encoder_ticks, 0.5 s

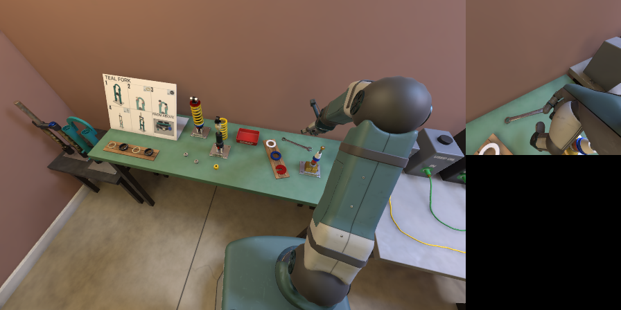R joints 17 33 104 15 63, 637 -141 158, 28 47 -83, 36 -86 -36, 11, tips 17 29 106, 17 66 108, 6 44 74. Torso joints 655. Base. Camera 14 176 798, 60 3 -80, 4 -100 0
2245,2425,3232,2218,2765,11,17,29,106,17,66,108,6,44,74,655,0,0,2048

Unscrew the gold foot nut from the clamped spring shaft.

2273,2276,3282,2448,3250,11,17,28,107,17,65,108,6,44,74,655,0,0,2048
